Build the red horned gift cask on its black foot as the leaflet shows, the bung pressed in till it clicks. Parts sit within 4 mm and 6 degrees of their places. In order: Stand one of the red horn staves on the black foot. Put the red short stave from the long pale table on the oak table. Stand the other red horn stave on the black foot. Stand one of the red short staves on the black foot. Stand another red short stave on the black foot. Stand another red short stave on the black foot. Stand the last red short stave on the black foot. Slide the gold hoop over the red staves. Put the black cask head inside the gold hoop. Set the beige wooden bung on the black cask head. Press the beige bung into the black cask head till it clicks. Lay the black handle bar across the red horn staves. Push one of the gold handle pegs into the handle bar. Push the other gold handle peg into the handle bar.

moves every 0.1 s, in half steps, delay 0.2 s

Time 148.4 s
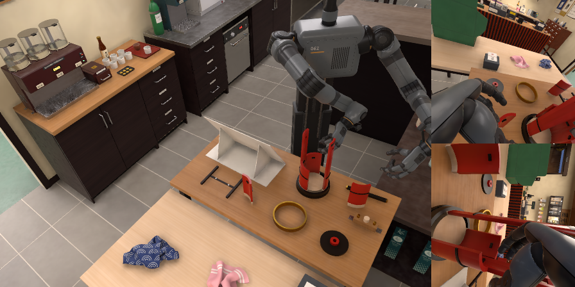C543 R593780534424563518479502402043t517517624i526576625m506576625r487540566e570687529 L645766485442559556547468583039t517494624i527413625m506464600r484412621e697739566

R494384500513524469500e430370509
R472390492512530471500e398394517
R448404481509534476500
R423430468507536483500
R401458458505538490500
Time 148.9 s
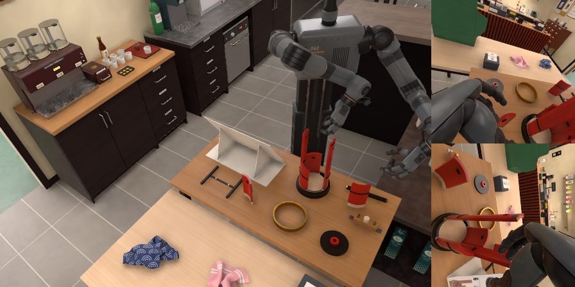C543 R593751535452579538463521410043t517517624i526576625m506576625r487540566e551656530 L645766485442559556547468583039t517494624i527413625m506464600r484412621e697739566

R391486452501538496500
R393506454498534501500
R396520455497532505500
R398530455494530506500e444512528
R400538456492528507500e455514523
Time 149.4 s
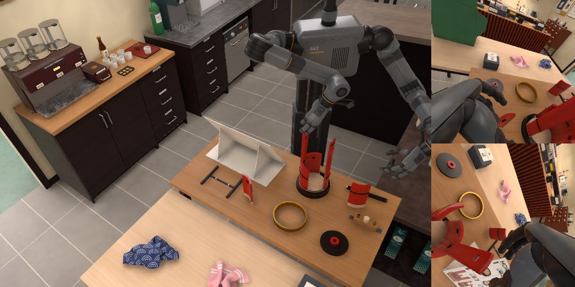C543 R568741525476582552437527427043t517517624i526576625m506576625r487540566e519650540 L644766485442559556547468583039t517494624i527413625m506464600r484412621e697739566

R401542458490528507500e458524519
R401548458488528508500e461538514
R403552459488528510500e468536510
R406556460487528511500e478532505
R410560459484528509500e484530503
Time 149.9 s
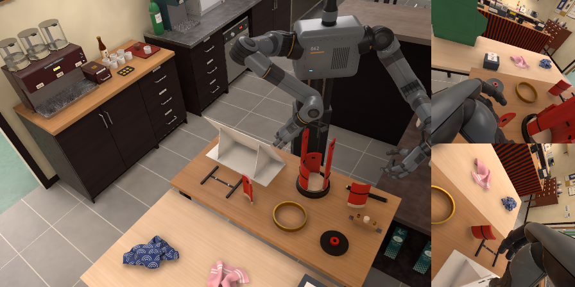C543 R541752513486585551418519446043t517517624i526576625m506576625r487540566e505656546 L645766485442559556547468583039t517494624i527413625m506464600r484412621e697739566

R413562462482528510500
R418562465483528512500
R425562469483528512500
R435560472484524509500
R447558477489512505500
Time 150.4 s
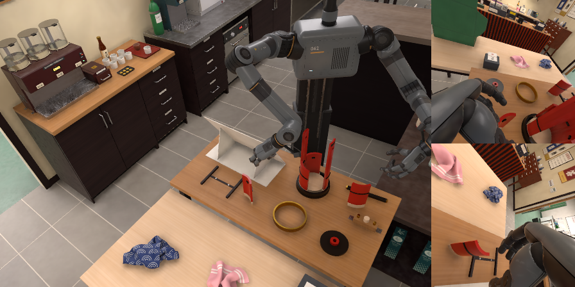C543 R517768502492590543405506470043t517517624i526576625m506576625r487540566e501666546 L645766485442559556547468583039t517494624i527413625m506464600r484412621e697739566

R460554481
R479532492
R493510498
hold
hold
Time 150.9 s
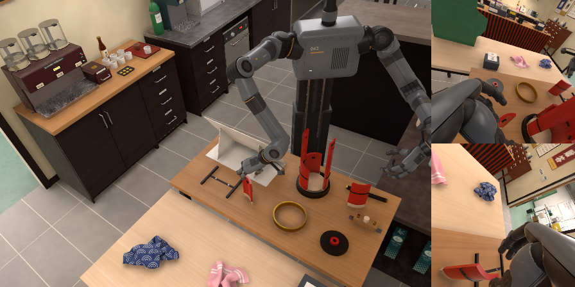C543 R504782496493592538402500480043t517517624i526576625m506576625r487540566e502676544 L645766485442560556547468583039t517494624i527413625m506464600r484412621e697739566

R500534508e510514491
R498568513e513534488
R497570516e511540488
R496552514
R497538511
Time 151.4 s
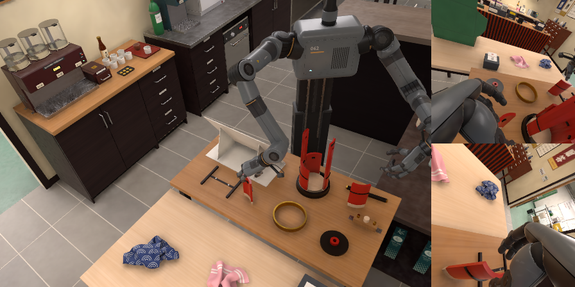C543 R504790498492593537402500480043t517517624i526576625m506576625r487540566e503680542 L645766485442559556547469583039t517494624i527413625m506464600r484412621e697739566

R499528511
R500516506
hold
hold
hold
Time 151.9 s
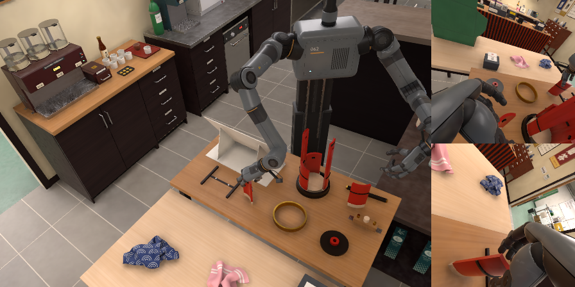C543 R503800501492593537402500480043t517517624i526576625m506576625r487540566e505686541 L645766485442559556547468583039t517494624i527413625m506464600r484412621e697740566

Rt500506500i500495500m500494500
hold
Rt500506500i500495500m500494500
Rt500505500i500495500m500494500
Rt500504500i500495500m500494500
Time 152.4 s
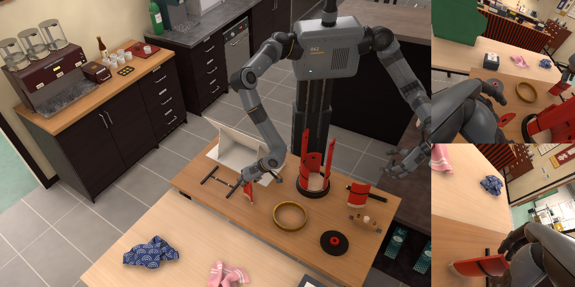C543 R503800500492593537402500480035t517521624i526573625m506572625r487540566e505686541 L645766485442559556547468583039t517494624i527413625m506464600r484412621e697740566

Rt500504500i499495500m500494500
Rt500504500i499495500m500494500
Rt500504500i499495500m500494500
Rt500505500i499494500m500494500
Rt500505500i499494500m500494500
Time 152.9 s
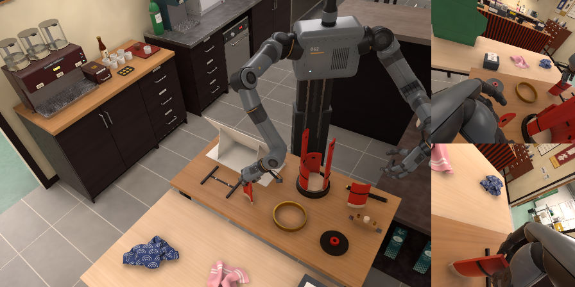C543 R503800500492593537402500480021t517527624i525566625m506563625r487540566e505686541 L645766485442559556547468583039t517494624i527413625m506464600r484412621e697740566

Rt500505500i499494500m500494500
Rt500500499i499494500m500499499
Rt500499500i499494500
Rt501509498i500496499m500495498
Rt502522493i499492496m500489495r500501498
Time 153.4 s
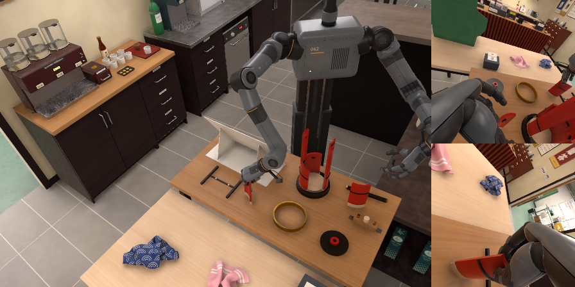C543 R503800500492593537402500480009t517532624i524557625m506556626r487540566e505686541 L645766485442559556547468583039t517494624i527413625m506464600r484412621e697740566

Rt504532487i499488494m500484493r500500497
Rt504533485i499485492m500484491
Rr500500497
Rr500500497
Rr500500497
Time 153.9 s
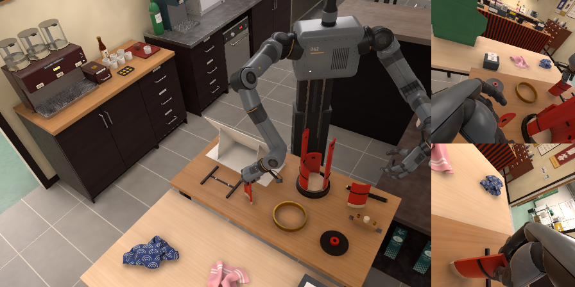C543 R503800500492593537402500480004t517535623i524556625m506555625r487540564e505686541 L645766485442559556547468583039t517494624i527413625m506464600r484412621e697740566

Rt503531486i499484493r500500497
R500488500
R500468500r500501497
R505456496499494498500
R512456490501486496500
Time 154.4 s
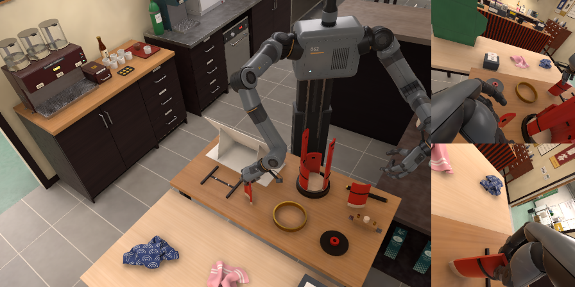C543 R503799500492593537402500480004t517535623i524556624m506555624r487540559e504685541 L645766485442559556547468583039t517494624i527413625m506464600r484412621e697740566

R515462483502476493500m500484491r500501499
R518466476505466488500
R516470472508458487500e481482519
R517472467508454487500
R518476469509452489500
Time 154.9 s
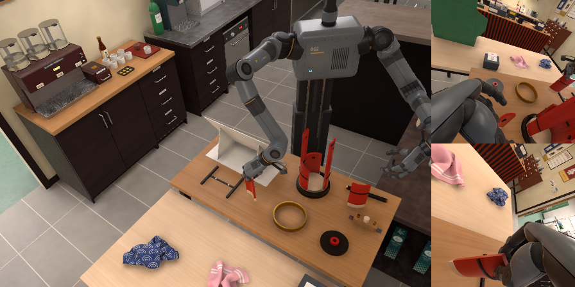C543 R506789498491593536406504466004t517535623i524556624m506555624r487542557e501677545 L645766485442559556547468583039t517494624i527413625m506464600r484412621e697740566

R519476467511452488500
R520478469511452488500
R521480468511452488500
R524484469513452488500
R526484471513454488500e507484496
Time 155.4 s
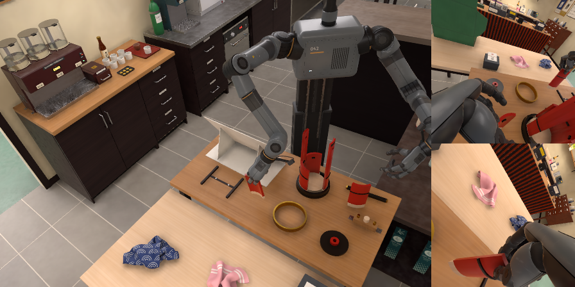C543 R511781488483590540435520427004t517535623i524556624m506555624r487542557e498673547 L645766485442559556547468583039t517494624i527413625m506464600r484412621e697739566

R527486473512454486500
R530488474510454486500
R531492478510452486500
R532492482510452486500
R535494485510454484500
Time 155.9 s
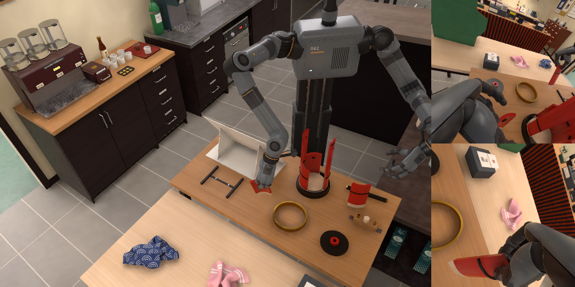C543 R518777480475588541476535409004t517535623i524556624m506555624r487542557e499671547 L645766485442559556547468583039t517494624i527413625m506464600r484412621e697739566

R538496486510454484500
R538498488510452484500e512500490
R539500492507452483500e510502491
R540500494505454484500
R541500496505454484500
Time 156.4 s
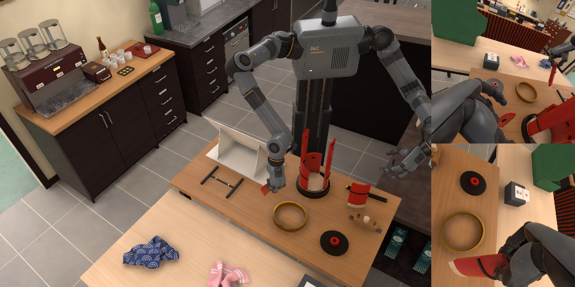C543 R528776475470588536524544413004t517535623i524556624m506555624r487542557e501671545 L645766485442559556547468583039t517494624i527413625m506464600r484412621e697739566

R542502499507452481500t503530486m500483490r500501500
R542504501505452482500
R541506504503454482500
R542504506502454480500
R542504508502452480500
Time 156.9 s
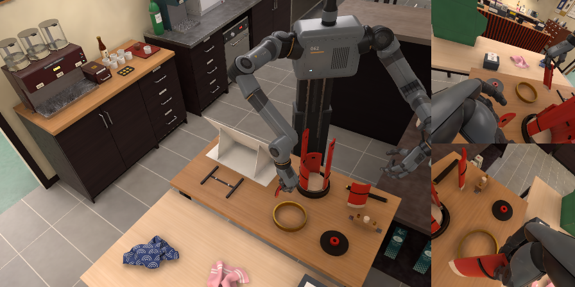C543 R538776474470591528562541433004t517535623i524556624m506555624r486543557e503675543 L645766485442559556547468583039t517494624i527413625m506464600r484412621e697739566

R543506510502452480500e509526489
R541508510500454481500
R542508512500454481500
R540508515500454479500
R540508515498454480500
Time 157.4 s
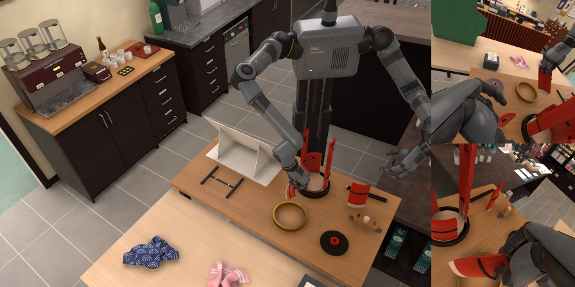C543 R551778476477596515593526473004t517535623i524556624m506555624r486543557e504683541 L645766485442559556547468583039t517494624i527413625m506464600r484412621e697739566

R538508515498454480500
R537508518498452480500
R535508518498452482500e526526488
R535508518498454482500e527524487
R533508517498454480500e528526489
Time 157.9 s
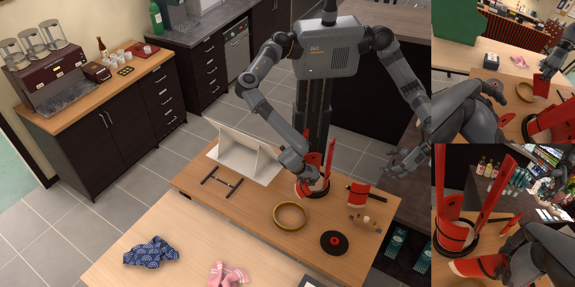C543 R563781480491599506598507517004t517535623i524556624m506555624r486543557e508693540 L645766485442559556547468583039t517494624i527413625m506464600r484412621e697739566

R529510518498454480500e529528491
R527510521496454480500e530526489
R526510521497454482500
R523508520498454482500
R521508519498454482500
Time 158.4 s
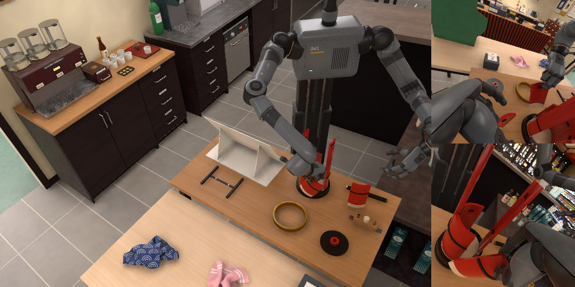C543 R572783484508600503581492558004t517535623i524556624m506555624r486543557e516700537 L645766485442559556547468583039t517494624i527413625m506464600r484412621e697739566

R518508517497454482500
R514508519497454484500
R510506520500458485500e535508491
R507506521500462487500e527504494
R503504516499474490500t502530487i499485494m500482490
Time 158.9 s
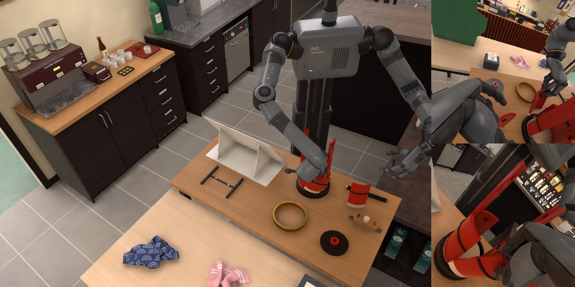C543 R578786490523597507545483588004t517535623i524556624m506555624r486543557e525706534 L645766485442559556547468583039t517494624i527413625m506464600r484412621e697739566

R500502508
R501500502500498500500
hold
hold
R504502505501500496500
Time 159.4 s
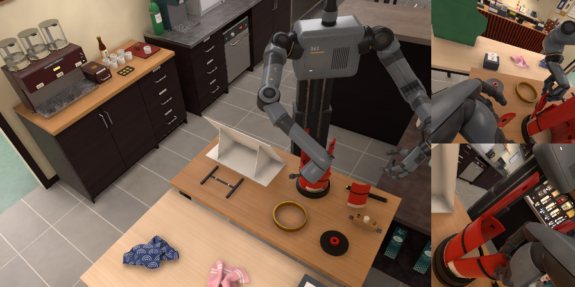C543 R579787493528595512526481595004t517535623i524556625m506555625r486543557e529707533 L645766485442559556547468583039t517494624i527413625m506464600r484412621e697739566

R507506510500500494500
R504510507501502496500
R499514504
R499518503499500498500
R502518499499498498500
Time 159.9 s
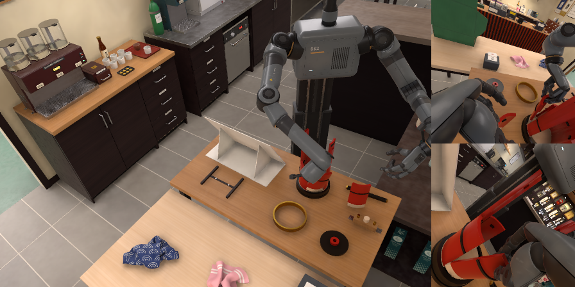C543 R580788494531594512526480595004t516535623i524556625m506555625r486543557e528708534 L645766485442559556547468583039t517494624i527413625m506464600r484412621e697739566

R511510495500488500500t504530487m500481488
R519504494500480500500
R506506505494486494500
R489508518486496488500
R475510529483502485500e411492524
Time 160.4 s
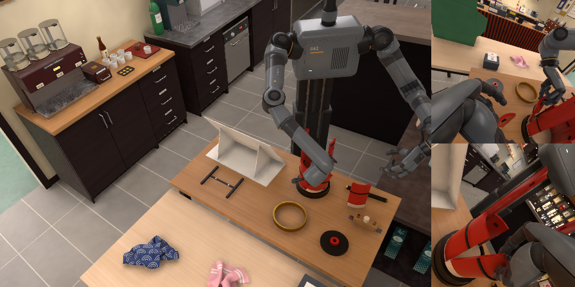C543 R582791494531594514518480596004t517535623i524556625m506554625r486543557e536710533 L644766485442560556547468583039t517494624i527413625m506464600r484412621e697739566

R472512532485502486500e422492526
R478516530486502490500e439496525
R489516526485502492500
R497516524486502496500
R502518520492504500500
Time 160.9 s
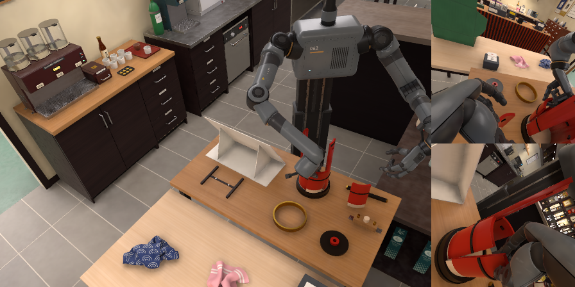C543 R578791499541591500516493598004t517535623i524556625m506554624r486543557e517707539 L644766485442560556547469583039t517494624i527413625m506464600r484412621e697739566

R503522516496504501500
R500524508499504503500t504531486i499485493m500484492
R499524503
R500524500503502501500
hold
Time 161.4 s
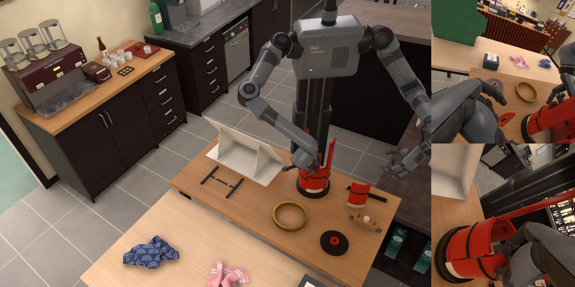C543 R577791503542590491519501598004t516535623i524555624m506554624r486543557e509706543 L645766485442560556547469583039t517494624i527413625m506464600r484412621e697739566

hold
hold
R501516497508502500500
R501508491513504496500
R507506481516504499500
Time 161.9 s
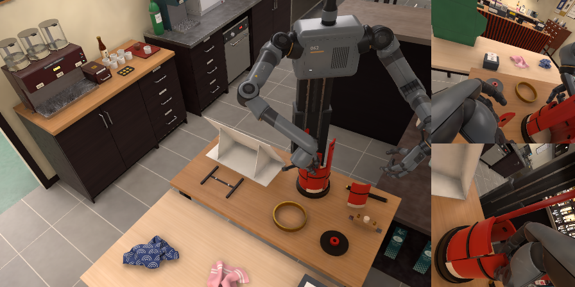C543 R577791503542590491519501598004t516535623i524555624m506554624r486543557e508706543 L645766485442560555547469583039t517494624i527413625m506464600r484412621e697739566

R509504476519504507500
R512504477520504510500
R512502477520504510500
R511502476521504508500
R507500477519502509500
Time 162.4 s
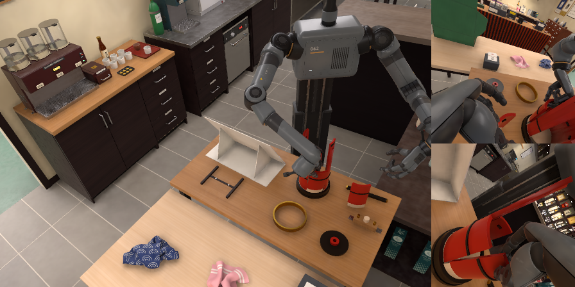C543 R579791499540591503523487596004t516535623i524556624m506555624r486543557e517708539 L645766485442560556547468583039t517494624i527413625m506464600r484412621e697739566

R504498486 L497500499
R501498497503502503500 L498500501
hold
R497500503500500500500
R498500501
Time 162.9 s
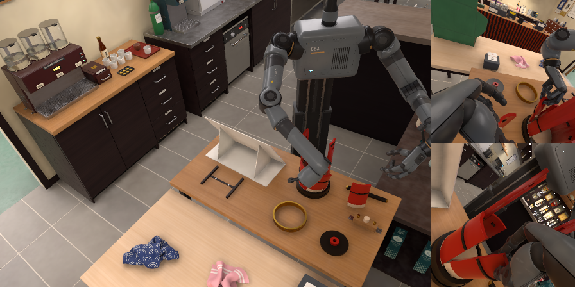C543 R580791495535593514526476594004t516535623i524556624m506555625r486543557e530711535 L645766484442559556547468583039t517494624i527413625m506464600r484412621e697739566

hold
R502498499 L502502499
R504486499502500499500
R503478497504498499500
R502490499
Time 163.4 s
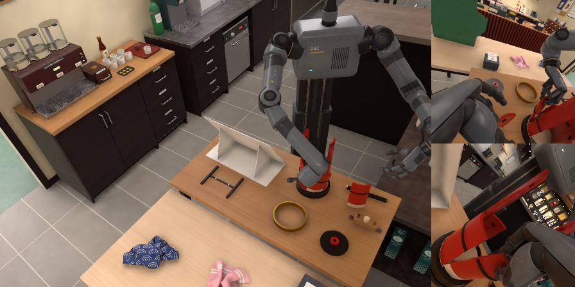C543 R580791495535592514526476594004t516535623i524556624m506555625r486543557e530711535 L645766485442559556547468583039t517494624i527413625m506464600r484412621e697739566

R501508502
R498518501
R502518499
R511512495500490500500m500482490
R517504493497480499500
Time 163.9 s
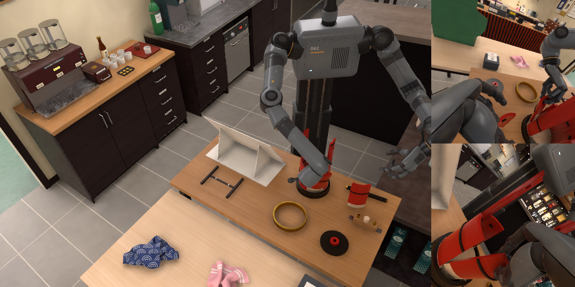C543 R581790494536592516525474593004t516535623i524556624m506555625r486543557e532711534 L645766485442559556547468583039t517494624i527413625m506464600r484412621e697739566

R506504506492486494500e497494497
R487506519488496489500e430490511
R474506525485502486500e408492520
R473504527483502485500
R479504527484502488500
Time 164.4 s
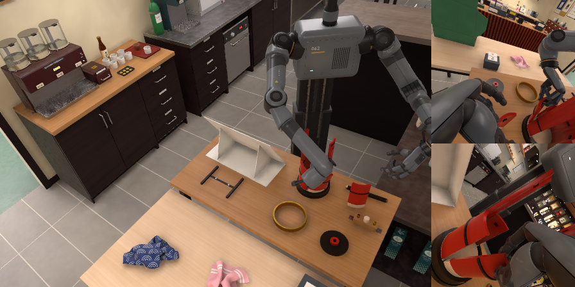C543 R582792495538591514515478596004t516535623i524556624m506555625r486543557e533711534 L645767484442559556547468583039t517494624i527413625m506464600r484412621e697739566

R489504524485502492500
R498502521486502496500
R502502518489502499500
R500504513494504502500
R498508507501506502500
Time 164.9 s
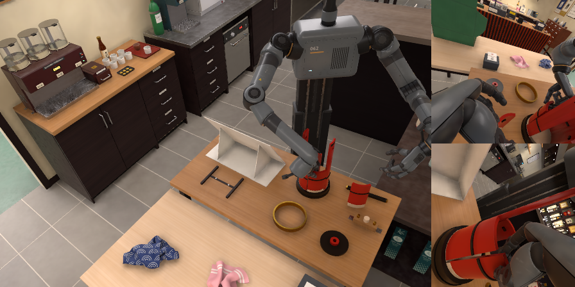C543 R578793501547588499516492598004t517535623i524556624m506555625r486543557e513709541 L644766485442559556547468583039t517494624i527413625m506464600r484412621e697739566

hold
hold
hold
hold
hold
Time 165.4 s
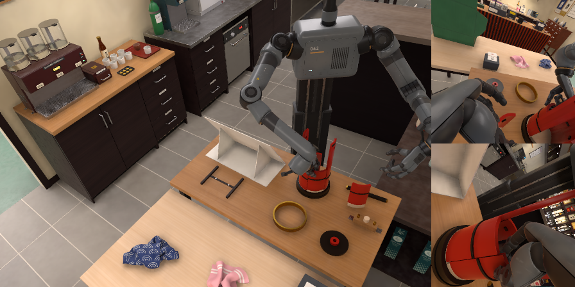C543 R577795503546589496519495598004t517535623i524556624m506555625r486543557e511709543 L644766485442559556547468583039t517494624i527413625m506464600r484412621e697739566

R499500503
hold
R498504501
R498508501
R498510501
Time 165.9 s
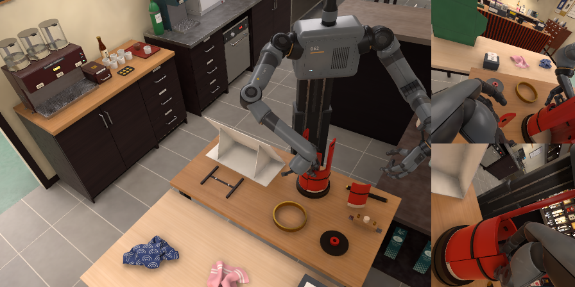C543 R578795503546589496519495598004t517535623i524556624m506555625r486543557e511709543 L645766485442559556547468583039t517494624i527413625m506464600r484412621e697739566

R498510501499500498500
R498508501
hold
hold
hold
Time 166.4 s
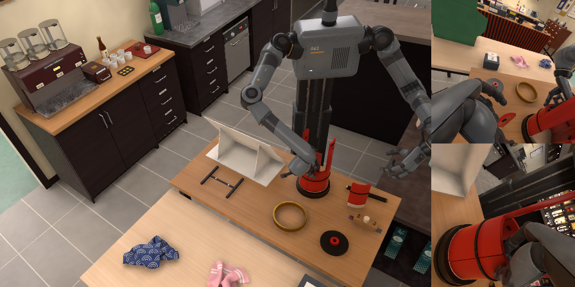C543 R577797503547588496519495598004t516535623i524556624m506555625r486543557e511710543 L645766485442559556547468583039t517494624i527413625m506464600r484412621e697739566

Rt503525490i499488495m500485492 L501494497494514500500t500497500i500502500m500487512r502519495
Rt501510497i500495498m500494497 L499488496485530498500t500491500i499508500m500460524r503546466
Rt500499500i500501500m500501500 L497488497481538500500t500498500i500501500r503543446
Rt500499500i500501500 L497492499481542500500t501490499i500504500m500478510
Rt500499500i500502500m500502500 L496494501479546498500t500495500i500502500m500492502r500503478
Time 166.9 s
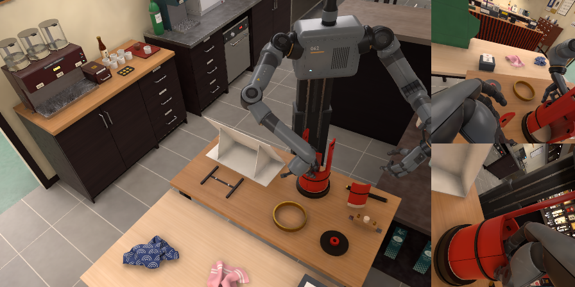C543 R577797503547588495519495598005t516534623i524556624m506555625r486543557e511710543 L645765485448563558556473578042t517491624i527416625m506449614r486437612e696738563

R500500500t500499500i500502500m500502500 L495496504477548499500t500494500i500505500
R500484500t500496500i500505500m500507500r500500501 L494498506476548503500i500505500
R498466501t500489500i501510500m500515500r500499505e487476498 L490500507476550503500t500493499i500502500m500502499r500500499
R496452501i501511500e482468497 L490502509476550503500t500499500i500502500m500499500r500500499
R493444498t500494500m500508500r500499505 L491504511477550505500t500501500r500501500
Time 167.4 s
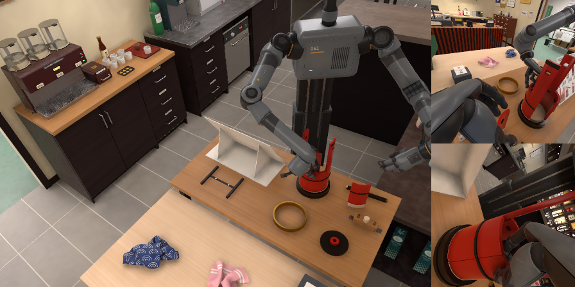C543 R577796503547588496519495598012t516531624i525560625m506559625r486543557e511710543 L645764485474575560585488551044t517483624i526421625m506424625r487460567e693733554

R479440488r500499505 L489506512478550505500r500500501e495482478
R467438475503504501500r500499504 L488508510478550505500i500501500e502478479
R464444472508518504500r500499503 L490510509477550507500e507476481
R466450471513532507500 L490510509478548509500e505478484
R463452470515538508500 L489510512478548511500e500484485
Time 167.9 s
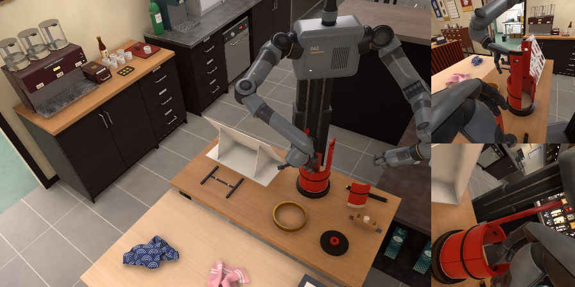C543 R574782501546588495520495598033t516522624i526570625m506571625r487541564e505701544 L643766487496586550599498512042t517482624i526423625m506424624r487460567e691728548

R460452466515542508500 L489512512480550510500e500480485
R460454464517546507500 L490512509481550512500e497484484
R463460461519548507500 L491512505479550515500e498484486
R470474463521548508500 L490514503479550515500e498482486
R478488469521548508500 L492512500482548516500e496484487
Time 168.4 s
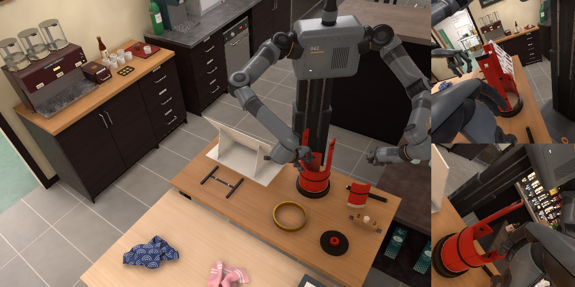C543 R562767491538592492555484582033t516522624i526571625m506571625r487541566e499693547 L640770490506596528591506459042t517482624i526424625m506424624r487460567e692723544

R491506478521550508500 L493512498483548518500e497482484
R502524485521550508500 L494514495483548520500e493484485
R515546495519548509500 L493512492484548522500
R531564505518548509500 L492512488482546524500e488490487
R542580514517546507500 L495514485483544526500e493482483
